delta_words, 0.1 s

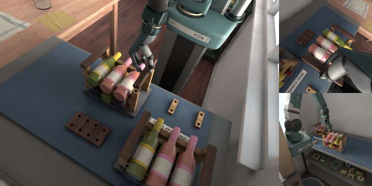R 77 410 399, 42 79 -44, -73 58 35, 12, tips 16 28 124, 15 66 126, 7 44 65. Base. Camera 1427, 11 81 58, 99 -13 0

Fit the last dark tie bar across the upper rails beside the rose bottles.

R left 9 down 11 away 2 cw 2 close 12t501507498i501493498m500500500 B500500500
